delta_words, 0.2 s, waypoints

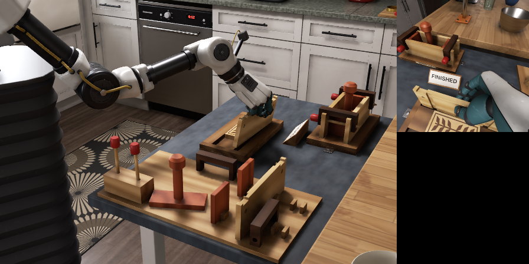R 161 537 1251, 14 86 48, 82 17 -55, 7, tips 15 34 124, 23 56 126, 6 57 125, -10 43 56, -22 42 51. Base. Camera 638, -1 43 90, 100 1 0

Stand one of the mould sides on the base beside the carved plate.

R down 2 close 7t504516495i498489496m500495497r500500500l501500501 B500500500
